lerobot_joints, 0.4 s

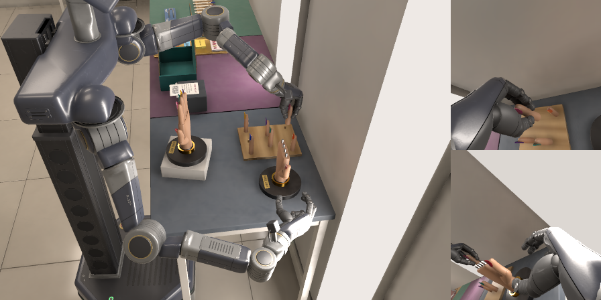R joints 56 43 -57 53 125 -69 -10, 578 -234 119, -3 100 -6, 100 3 0, 55, tips 15 12 124, 24 82 126, 6 82 125, -10 41 66, -21 39 60. L joints 15 94 -93 75 56 -89 90, 605 79 178, 0 3 -100, -88 -48 -1, 6, tips 14 -36 124, 25 -55 125, 6 -58 126, -10 -42 56, -22 -41 51. Torso joints 552. Base. Camera 370 -1003 1046, 2 73 -69, 100 -2 0
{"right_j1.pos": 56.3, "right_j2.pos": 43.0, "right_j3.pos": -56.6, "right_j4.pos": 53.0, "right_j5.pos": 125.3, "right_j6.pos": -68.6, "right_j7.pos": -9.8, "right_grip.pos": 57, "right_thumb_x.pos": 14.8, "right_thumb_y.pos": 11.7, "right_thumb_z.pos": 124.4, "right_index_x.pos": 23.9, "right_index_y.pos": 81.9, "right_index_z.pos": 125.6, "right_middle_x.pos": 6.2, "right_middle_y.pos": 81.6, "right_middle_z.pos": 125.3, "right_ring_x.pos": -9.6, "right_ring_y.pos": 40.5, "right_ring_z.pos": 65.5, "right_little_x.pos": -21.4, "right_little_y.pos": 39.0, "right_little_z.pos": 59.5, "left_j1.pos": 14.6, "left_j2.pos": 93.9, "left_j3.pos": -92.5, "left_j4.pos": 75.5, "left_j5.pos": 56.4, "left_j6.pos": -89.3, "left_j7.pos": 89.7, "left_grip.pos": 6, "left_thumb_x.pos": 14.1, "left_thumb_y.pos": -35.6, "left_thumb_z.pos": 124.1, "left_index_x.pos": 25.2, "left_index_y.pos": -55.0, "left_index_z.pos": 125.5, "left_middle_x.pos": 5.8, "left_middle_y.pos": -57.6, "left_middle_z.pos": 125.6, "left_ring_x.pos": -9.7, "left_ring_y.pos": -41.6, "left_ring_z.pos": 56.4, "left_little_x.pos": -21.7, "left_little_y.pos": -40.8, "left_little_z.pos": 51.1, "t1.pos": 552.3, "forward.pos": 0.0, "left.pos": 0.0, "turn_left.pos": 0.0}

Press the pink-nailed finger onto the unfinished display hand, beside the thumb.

{"right_j1.pos": 56.4, "right_j2.pos": 43.0, "right_j3.pos": -56.7, "right_j4.pos": 53.1, "right_j5.pos": 125.2, "right_j6.pos": -68.6, "right_j7.pos": -9.7, "right_grip.pos": 57, "right_thumb_x.pos": 14.9, "right_thumb_y.pos": 11.8, "right_thumb_z.pos": 124.4, "right_index_x.pos": 24.7, "right_index_y.pos": 82.2, "right_index_z.pos": 125.7, "right_middle_x.pos": 6.2, "right_middle_y.pos": 81.7, "right_middle_z.pos": 125.3, "right_ring_x.pos": -9.6, "right_ring_y.pos": 40.6, "right_ring_z.pos": 64.8, "right_little_x.pos": -21.0, "right_little_y.pos": 39.5, "right_little_z.pos": 58.8, "left_j1.pos": -3.9, "left_j2.pos": 97.4, "left_j3.pos": -90.1, "left_j4.pos": 63.6, "left_j5.pos": 58.6, "left_j6.pos": -96.5, "left_j7.pos": 91.9, "left_grip.pos": 0, "left_thumb_x.pos": 17.8, "left_thumb_y.pos": -56.6, "left_thumb_z.pos": 116.3, "left_index_x.pos": 21.8, "left_index_y.pos": -44.1, "left_index_z.pos": 121.5, "left_middle_x.pos": 5.6, "left_middle_y.pos": -45.5, "left_middle_z.pos": 118.6, "left_ring_x.pos": -10.6, "left_ring_y.pos": -42.3, "left_ring_z.pos": 55.9, "left_little_x.pos": -21.6, "left_little_y.pos": -41.5, "left_little_z.pos": 50.6, "t1.pos": 551.9, "forward.pos": 0.1, "left.pos": 0.0, "turn_left.pos": 0.0}
